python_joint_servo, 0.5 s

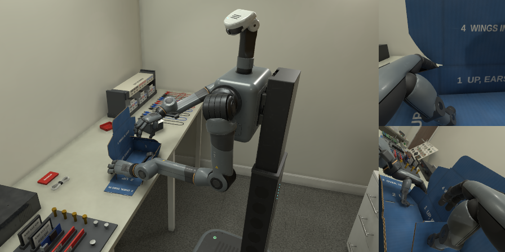R joints 43 53 -70 91 -48 17 105, 538 -1 136, 18 40 -90, 38 82 44, 61, tips 17 8 123, 27 86 124, 6 86 125, -16 86 121. L joints -13 0 -11 95 -4 -13 44, 564 180 27, 55 -47 -69, -82 -44 -35, 60, tips 19 -10 120, 27 -86 125, 6 -86 124, -16 -86 121. Torso joints 709. Base. Camera -250 1109 865, 39 -81 -45, -90 -44 2
right.servo_j([0.742, 0.929, -1.214, 1.597, -0.838, 0.289, 1.837])
right.gripper.move(0.061)
right.move_thumb(0.017, 0.008, 0.123)
right.move_index(0.027, 0.086, 0.124)
right.move_middle(0.006, 0.086, 0.125)
right.move_ring(-0.016, 0.086, 0.121)
left.servo_j([-0.222, 0.000, -0.185, 1.651, -0.068, -0.223, 0.770])
left.gripper.move(0.060)
left.move_thumb(0.019, -0.010, 0.120)
left.move_index(0.027, -0.086, 0.125)
left.move_middle(0.006, -0.086, 0.124)
left.move_ring(-0.016, -0.086, 0.121)
torso.move(0.709)
base.move(0.000, 0.000, 0.000)

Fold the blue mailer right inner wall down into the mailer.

right.servo_j([1.408, 0.868, -2.021, 1.676, -0.684, -0.196, 2.344])
right.gripper.move(0.060)
right.move_thumb(0.018, 0.010, 0.123)
right.move_index(0.027, 0.085, 0.124)
left.servo_j([-0.205, -0.018, -0.169, 1.573, -0.086, -0.175, 0.742])
left.gripper.move(0.069)
left.move_thumb(0.001, 0.001, 0.118)
left.move_index(0.027, -0.082, 0.125)
left.move_middle(0.006, -0.086, 0.125)
torso.move(0.710)
